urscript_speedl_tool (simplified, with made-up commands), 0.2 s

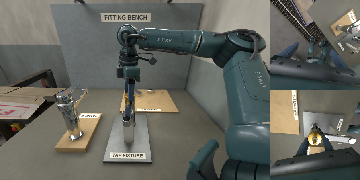R -24 205 386, -2 100 0, 30 1 -96, 45. L -329 34 117, 0 100 0, 81 0 59, 110. Base. Head -36 26. Camera 371, 0 43 90, 100 0 0

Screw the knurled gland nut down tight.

right: speedl(in_tool([0.000, 0.000, 0.000, 0.00, 0.00, 0.00]), a=5)
right: rq_move(175)
left: speedl(in_tool([0.000, 0.000, 0.000, 0.00, 0.00, 0.00]), a=5)
left: rq_move(0)
set_base([0.000, 0.000, 0.00])
set_head([0.00, 0.00])
